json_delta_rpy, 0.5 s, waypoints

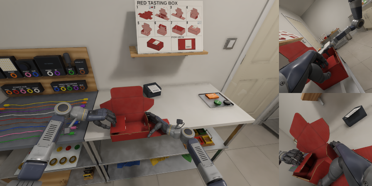R 537 -90 864, -2 99 -14, 100 3 5, 96, tips 16 -31 111, 21 125 111, 4 125 112, -12 122 112, -28 118 91. L 520 97 901, 2 -49 -87, -2 87 -49, 21, tips 15 -28 125, 21 -65 125, 4 -63 124, -12 -66 122, -28 -68 109. Base. Head -7 36. Camera 116 -9 1397, 81 -10 -58, -12 -99 0

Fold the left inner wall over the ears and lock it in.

{"right": {"position": {"x": -0.9, "y": 3.5, "z": -10.2}, "rotation": {"roll": 3.4, "pitch": 2.1, "yaw": -0.1}, "thumb": {"thumb_x": -0.8, "thumb_y": 3.1, "thumb_z": 1.8}, "index": {"index_x": -0.3, "index_y": -2.1, "index_z": 1.3}, "middle": {"middle_x": 0.0, "middle_y": 0.0, "middle_z": 0.1}, "ring": {"ring_x": 0.0, "ring_y": -0.1, "ring_z": 0.9}, "little": {"little_x": -0.7, "little_y": 0.5, "little_z": -0.5}}, "left": {"position": {"x": 0.8, "y": -7.8, "z": -36.5}, "rotation": {"roll": 24.2, "pitch": 0.6, "yaw": 0.0}, "grip": 0.24, "thumb": {"thumb_x": -0.4, "thumb_y": 0.3, "thumb_z": 0.1}, "index": {"index_x": 0.0, "index_y": -0.7, "index_z": 0.6}, "middle": {"middle_x": -1.1, "middle_y": -4.3, "middle_z": 2.3}, "ring": {"ring_x": 0.0, "ring_y": -0.2, "ring_z": 0.0}, "little": {"little_x": 0.2, "little_y": -0.3, "little_z": 0.0}}, "base": {"forward": 0.6, "left": 0.2, "turn_left": 0.0}}
